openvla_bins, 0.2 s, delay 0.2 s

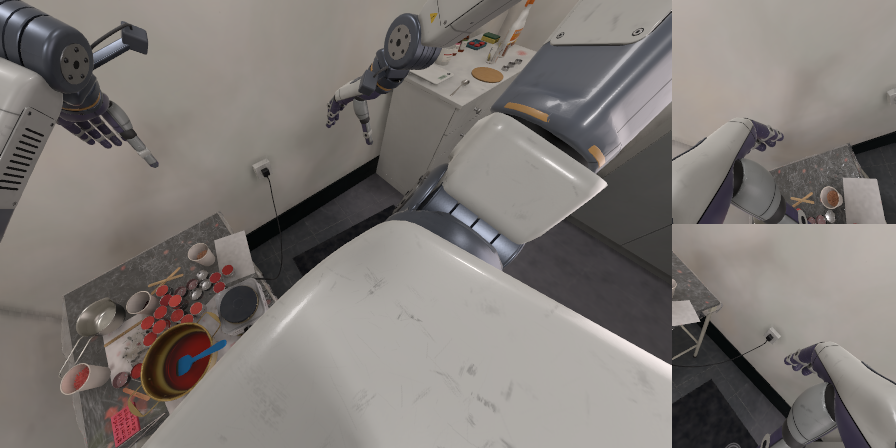R 32 -231 554, 0 53 85, -80 -51 32, 96, tips 15 -12 123, 21 106 124, 4 106 125, -13 107 122, -28 104 102. L -390 -146 435, 0 53 85, 80 51 -32, 96, tips 15 12 123, 21 -106 124, 4 -106 125, -13 -107 122, -28 -104 102. Base. Camera 764, 0 -53 -85

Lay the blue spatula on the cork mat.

128 128 128 128 128 128 255 128 128 128 128 128 128 128 128 128 128 128 128 128 128 128 128 128 128 128 128 128 192 128 128 128 125 128 128 130 152 98 130 167 93 133 172 114 128 128 128
